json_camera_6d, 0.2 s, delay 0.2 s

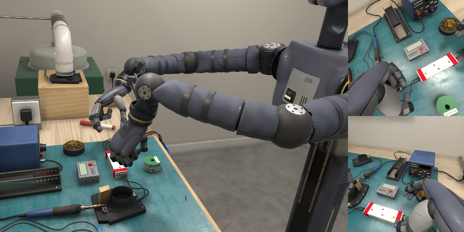R -195 32 981, 14 97 -18, -93 7 -37, 54, tips 15 12 124, 24 81 125, 6 81 125, -10 40 66, -21 39 59. L -107 113 847, 22 70 68, 87 -45 18, 6, tips 17 -32 106, 18 -62 108, 7 -44 74, -10 -40 66, -21 -39 60. Camera 533, 9 -92 -39
{"right": {"position": [-0.195, 0.032, 0.981], "rotation": [0.349, -0.215, -0.912, -0.926, 0.069, -0.371], "gripper": 0.054, "thumb": [0.015, 0.012, 0.124], "index": [0.024, 0.081, 0.125], "middle": [0.006, 0.081, 0.125], "ring": [-0.010, 0.040, 0.066], "little": [-0.021, 0.039, 0.059]}, "left": {"position": [-0.107, 0.113, 0.847], "rotation": [-0.436, -0.553, 0.710, 0.872, -0.455, 0.182], "gripper": 0.006, "thumb": [0.017, -0.032, 0.106], "index": [0.018, -0.062, 0.108], "middle": [0.007, -0.044, 0.074], "ring": [-0.010, -0.040, 0.066], "little": [-0.021, -0.039, 0.060]}}

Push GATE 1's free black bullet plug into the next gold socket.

{"right": {"position": [-0.189, 0.061, 0.975], "rotation": [0.349, -0.215, -0.912, -0.926, 0.069, -0.371], "gripper": 0.055, "thumb": [0.015, 0.011, 0.124], "index": [0.024, 0.081, 0.125], "middle": [0.006, 0.081, 0.126], "ring": [-0.010, 0.040, 0.066], "little": [-0.021, 0.039, 0.059]}, "left": {"position": [-0.109, 0.126, 0.857], "rotation": [-0.437, -0.552, 0.710, 0.871, -0.456, 0.182], "gripper": 0.006, "thumb": [0.017, -0.032, 0.106], "index": [0.017, -0.062, 0.108], "middle": [0.007, -0.044, 0.074], "ring": [-0.010, -0.040, 0.066], "little": [-0.022, -0.040, 0.059]}}
